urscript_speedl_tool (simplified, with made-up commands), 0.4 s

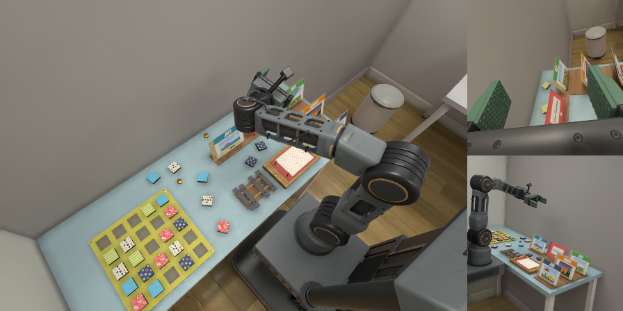R 160 519 552, 54 20 82, 80 18 -57, 94. Base. Camera 920, 4 86 50, 100 -5 0

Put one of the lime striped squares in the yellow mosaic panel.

speedl(in_tool([-0.060, 0.012, 0.013, 0.00, 0.00, 0.00]), a=5)
rq_move(0)
set_base([0.000, 0.000, 0.000])
